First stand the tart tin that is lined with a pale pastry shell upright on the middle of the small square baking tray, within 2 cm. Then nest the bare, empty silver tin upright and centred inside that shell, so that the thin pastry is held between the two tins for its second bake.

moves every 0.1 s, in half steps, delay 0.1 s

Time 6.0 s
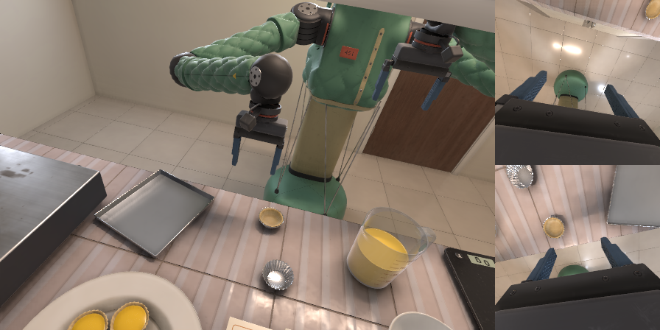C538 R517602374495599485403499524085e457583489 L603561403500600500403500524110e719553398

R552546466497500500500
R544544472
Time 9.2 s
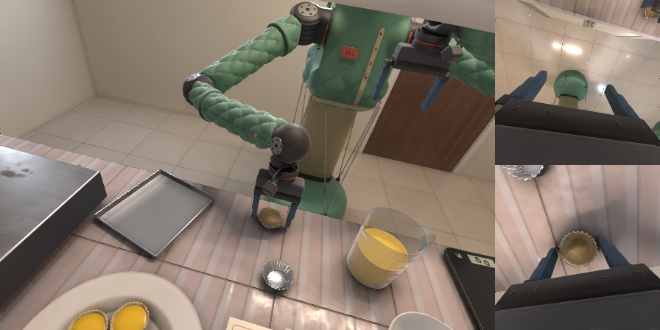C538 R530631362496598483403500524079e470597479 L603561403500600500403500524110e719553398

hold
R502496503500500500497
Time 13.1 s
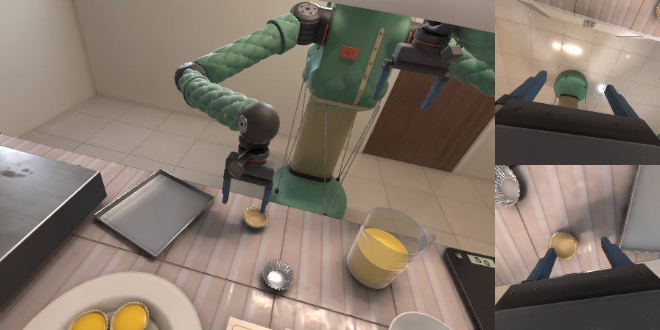C538 R513622363496598483403500524085e462590486 L603561403500600500403500524110e719553398

R539498499
R530498501
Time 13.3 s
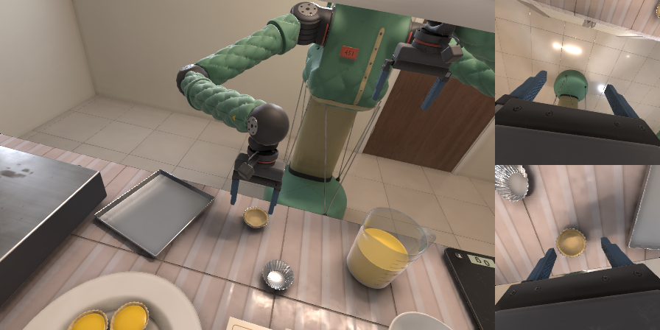C538 R517622363496598483403500524085e464591484 L603561403500600500403500524110e719553398

R520498501
hold
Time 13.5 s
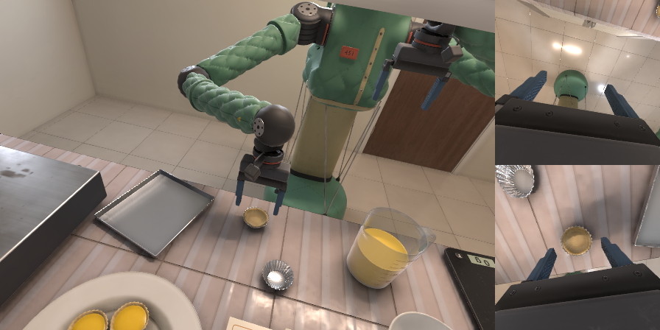C538 R520622363496598483403500524085e465592482 L603561403500600500403500524110e719553398

R504496502
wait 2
R501500502
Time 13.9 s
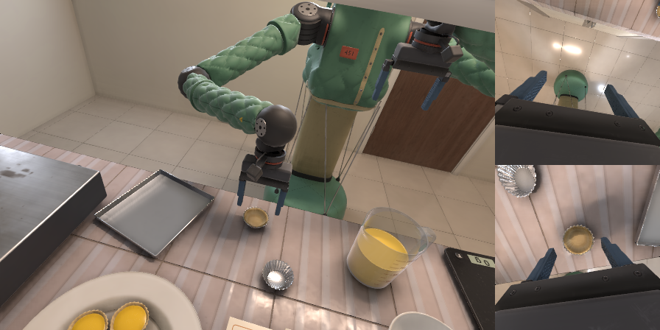C538 R521622363496598483403500524085e465592482 L603561403500600500403500524110e719553398

R500514497
R499530496
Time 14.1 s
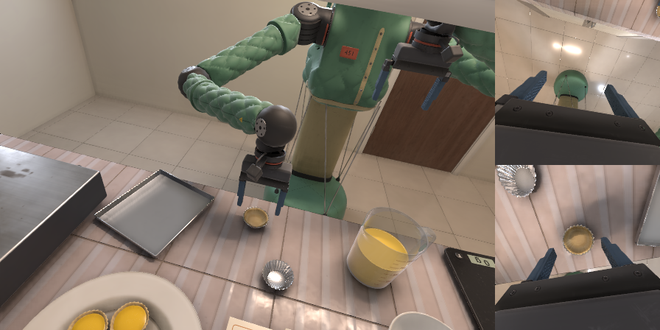C538 R521623363496599483403500524085e465592482 L603561403500600500403500524110e719553398

R500536493
R499530496
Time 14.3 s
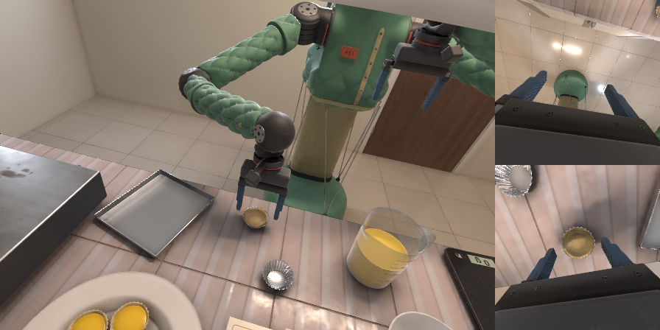C538 R520626362496599483403500524085e466593482 L603561403500600500403500524110e719553398

R500518497
R502510499498500501497
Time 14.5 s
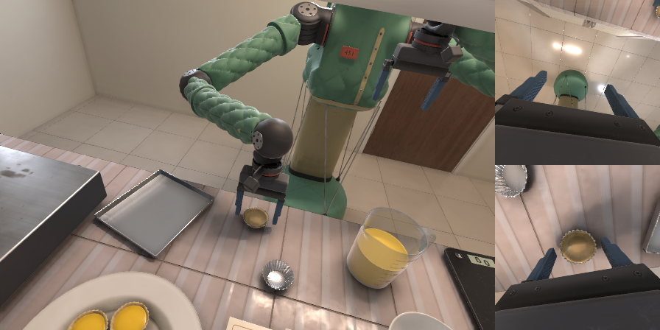C538 R520630361496599483403500524085e466595482 L603561403500600500403500524110e719553398

R503506500
R503504500
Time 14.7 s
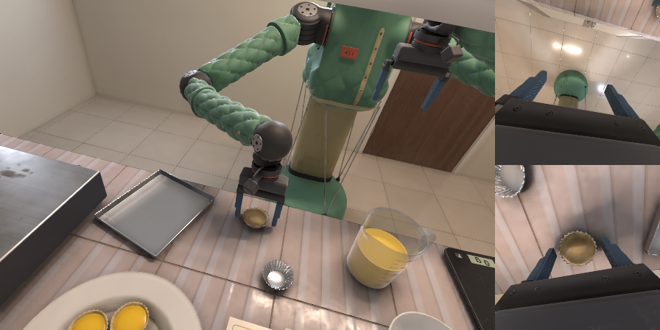C538 R520631361496598483403500524083e466595482 L603561403500600500403500524110e719553398

R503500500500500500497
hold
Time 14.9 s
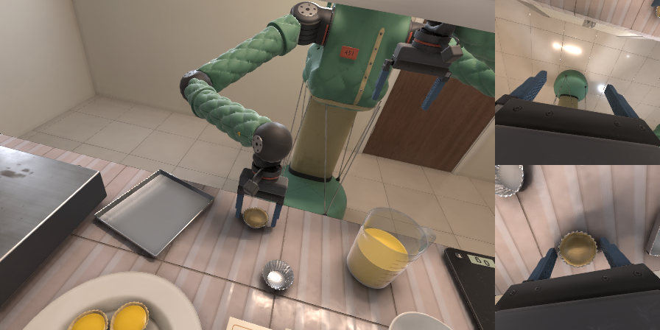C538 R520631361496598483403500524079e467596482 L603561403500600500403500524110e719553398

R501496502500500500497
hold
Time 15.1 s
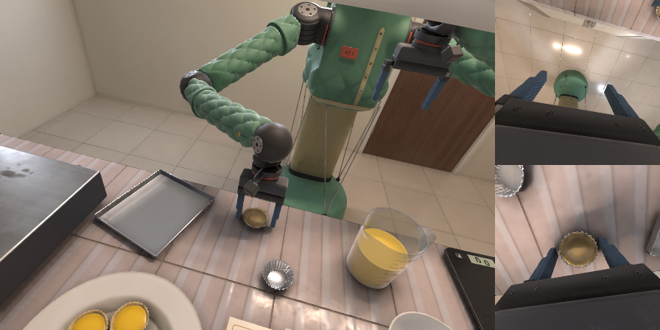C538 R520631361496598483403500524076e467596482 L603561403500600500403500524110e719553398

R501496502500502500497
hold
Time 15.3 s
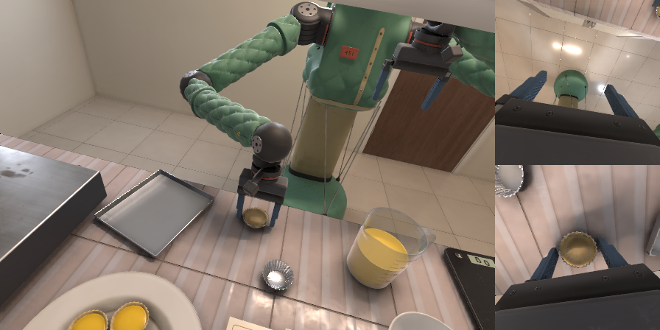C538 R520631361496598483403500524073e466596483 L603561403500600500403500524110e719553398

R503496500500500500497
hold
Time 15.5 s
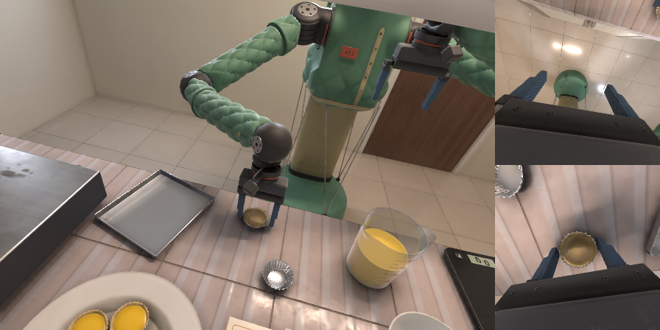C538 R520631361496598483403500525070e467596482 L603561403500600500403500524110e719553398

R502496503500500500497
hold
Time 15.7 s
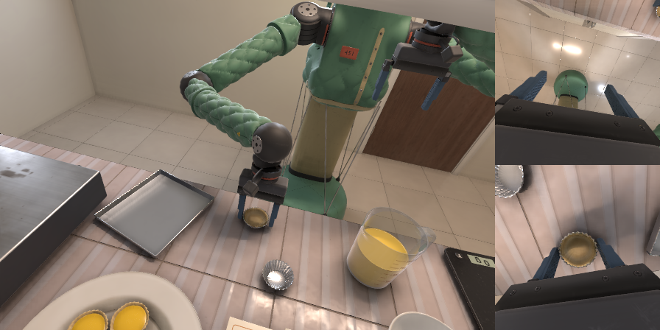C538 R520631361496598483403500524068e467596482 L603561403500600500403500524110e719553398

R501498502500500500497
hold
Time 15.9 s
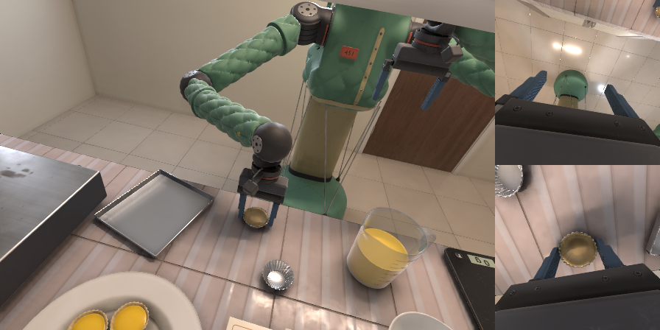C538 R520631361496598483403500525067e466596483 L603561403500600500403500524110e719553398

R503496500500500500497
hold
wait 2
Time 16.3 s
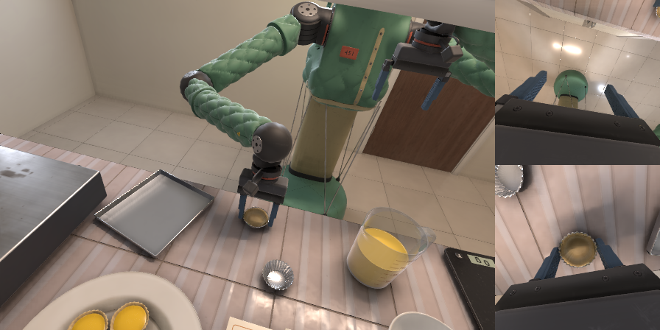C538 R520631361496598483403500524067e467596482 L603561403500600500403500524110e719553398

R497476502
R490454503
R466440504e489472498
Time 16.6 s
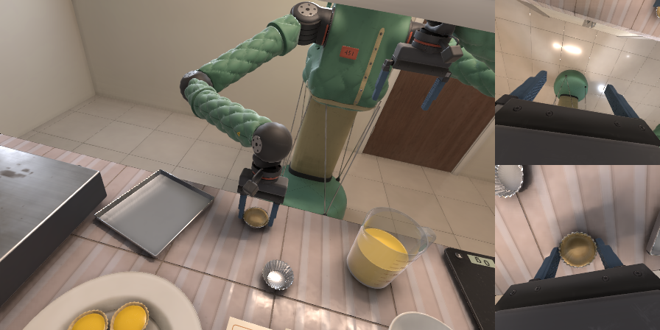C538 R520630361496599483403500524067e466595482 L603561403500600500403500524110e719553398

R441446507e481472508
R413464508e475476520
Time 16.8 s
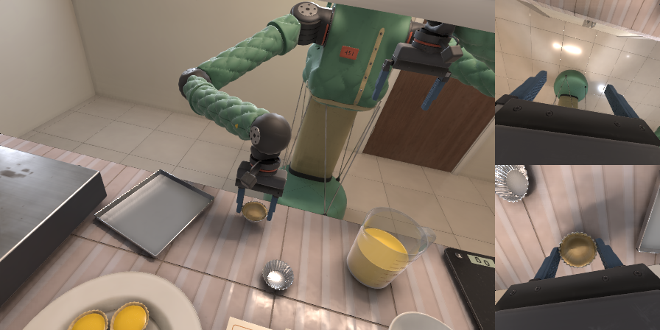C538 R517625361496598483403500524067e465592483 L603561403500600500403500524110e719553398

R398484509
R387494509
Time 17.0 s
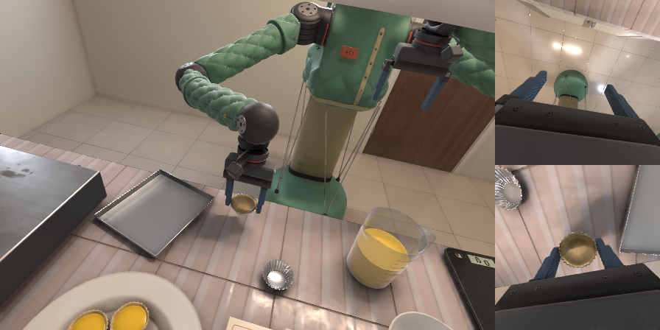C538 R509621362496598483403500524067e461589486 L603561403500600500403500524110e719553398

R388496511
R392496510498500501500
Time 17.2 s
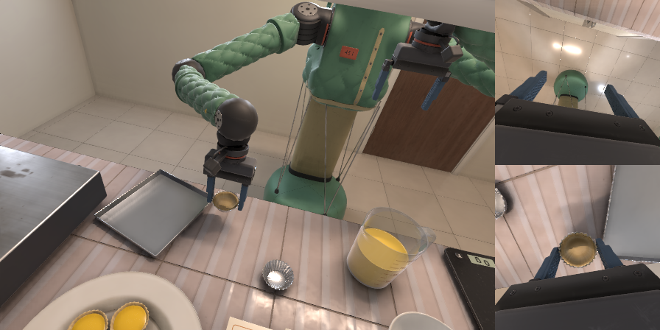C538 R497620363496599483403500524067e458588490 L603561403500600500403500524110e719553398

R397494510
R408496509e486486515
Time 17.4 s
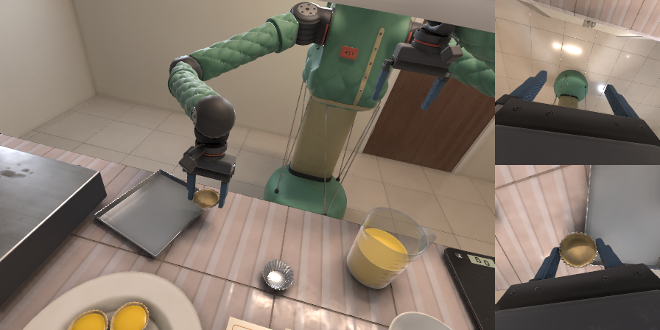C538 R485620364496598483403500524067e455587494 L603561403500600500403500524110e719553398

R413496508
R427498508
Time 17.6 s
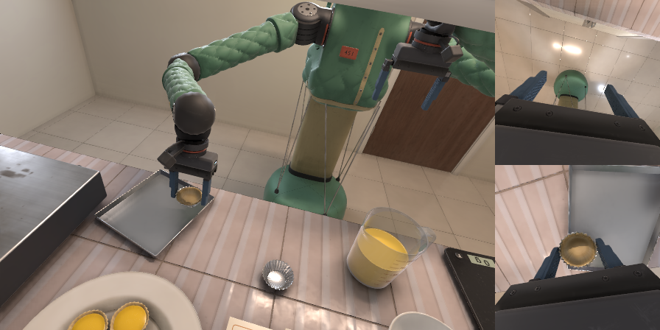C538 R475620365496598483403500524067e453585497 L603561403500600500403500524110e719553398

R437500508
R447508505
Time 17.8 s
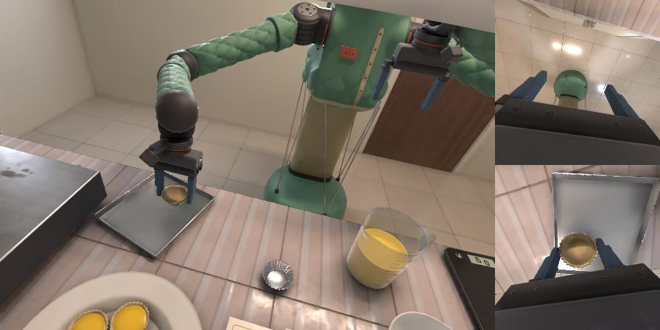C538 R467620365496598483403500524067e451584499 L603561403500600500403500524110e719553398

R459512505
R471514504
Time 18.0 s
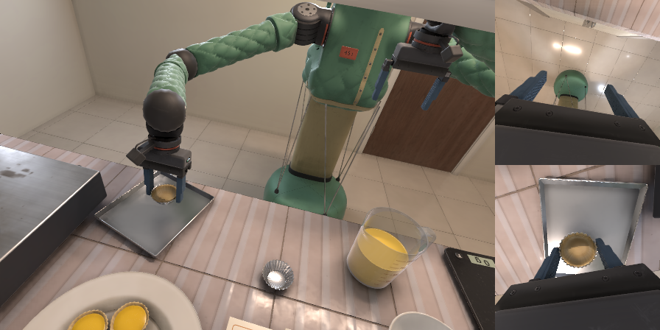C538 R461621366496598483403500524067e450584501 L603561403500600500403500524110e719553398

R481510504
R491506501
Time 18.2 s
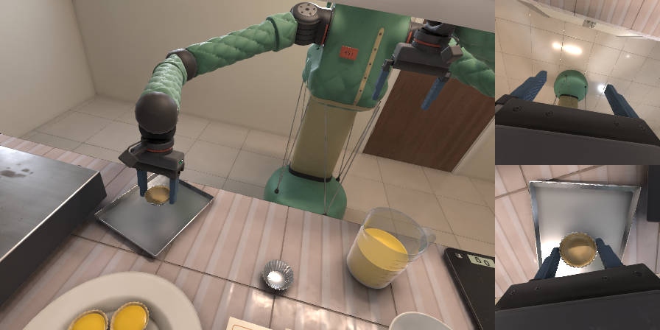C538 R457624366496598483403500524067e450584502 L603561403500600500403500524110e719553398

R497500502
hold
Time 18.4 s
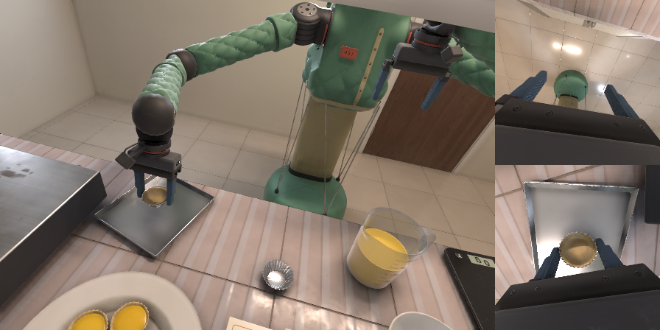C538 R456625366496598483403500524067e450584502 L603561403500600500403500524110e719553398

hold
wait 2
R504508502
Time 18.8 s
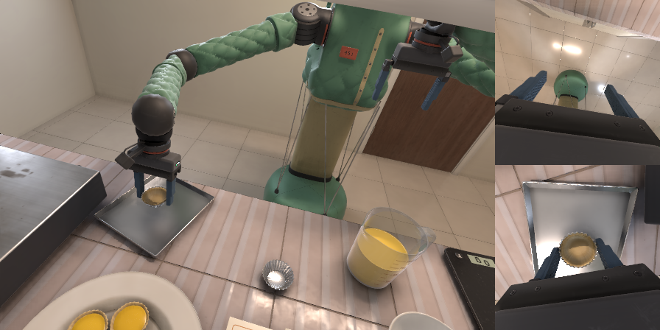C538 R456625366496598483403500524067e450584502 L603561403500600500403500524110e719553398

R506520501501498502500
R507524503
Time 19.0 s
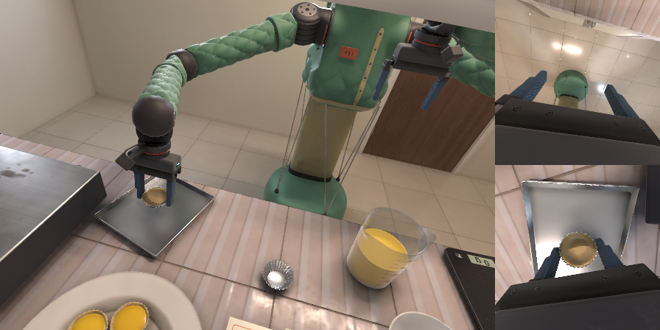C538 R457627367495598483403500524067e450585502 L603561403500600500403500524110e719553398

R506518501
R504514502
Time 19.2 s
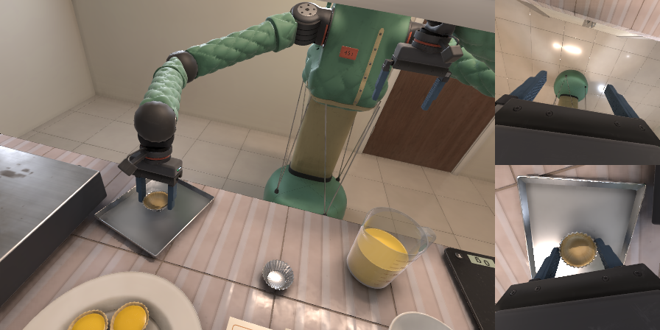C538 R457629367495598483403499524067e451586502 L603561403500600500403500524110e719553398

R504508502500500500518
R502502503
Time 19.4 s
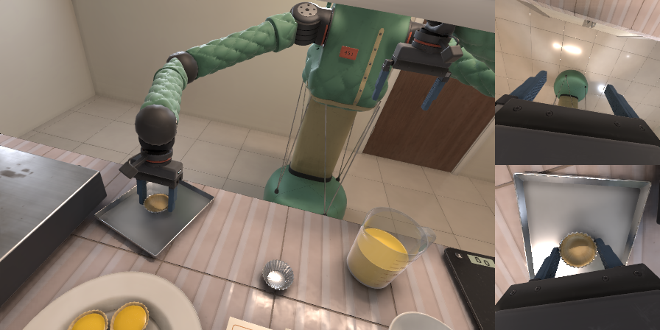C538 R457631366495598483403499524067e451587502 L603561403500600500403500524110e719553398

hold
hold
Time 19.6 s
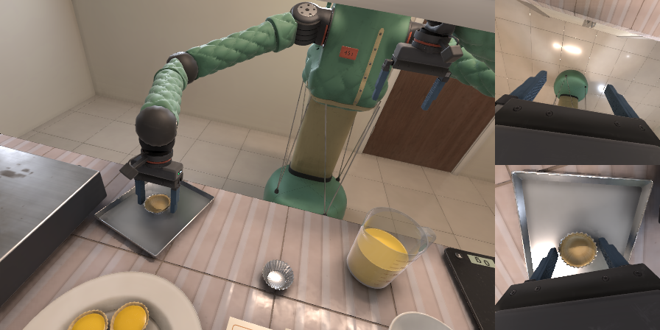C538 R457631367495598483403499524085e451587502 L603561403500600500403500524110e719553398

hold
hold
R506472498
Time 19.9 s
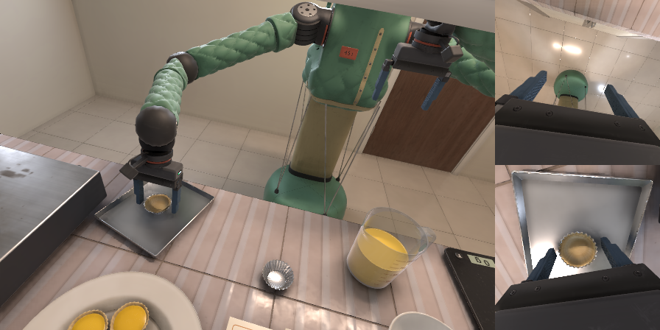C538 R457631367495598483403499524085e451587502 L603561403500600500403500524110e719553398

R511446495
R530430486e512478465
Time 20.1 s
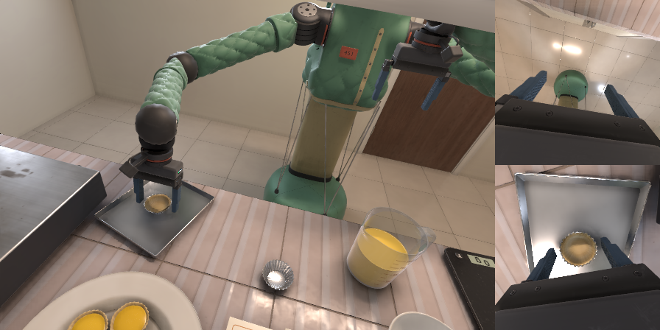C538 R458627366495598483403499524085e451585501 L603561403500600500403500524110e719553398

R550432474
R575452461500498500500
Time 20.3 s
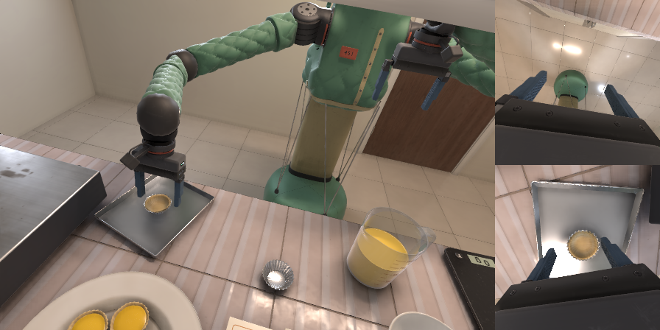C538 R461622365495598483403499524085e451584500 L603561403500600500403500524110e719553398

R593480451500496500500
R598498448500496500500
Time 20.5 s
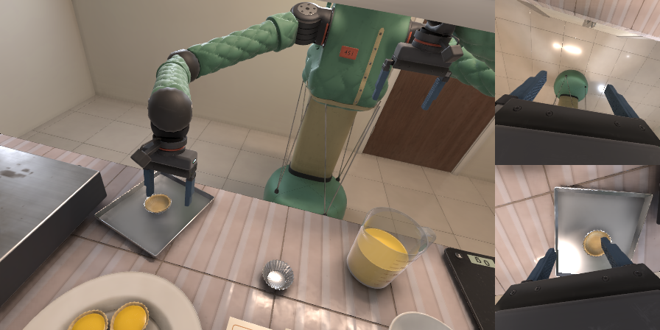C538 R469618360496598483403499523085e453582495 L603561403500600500403500524110e719553398

R598498445500496500500
R598496448500496500500e558506422
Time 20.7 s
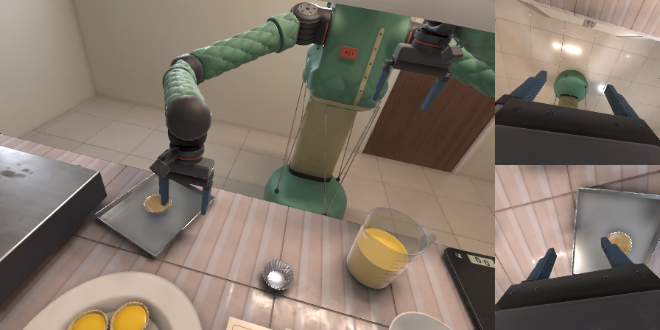C538 R479618354496598483402500521085e458584488 L603561403500600500403500524110e719553398

R601496448e560504423
R601498448500496500500e564504425
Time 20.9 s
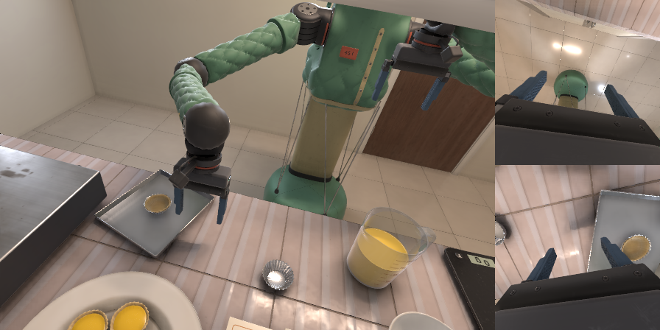C538 R491618347496599483402500520085e465584478 L603561403500600500403500524110e719553398

R598500448e569506424
R596498449498496501500e569506429
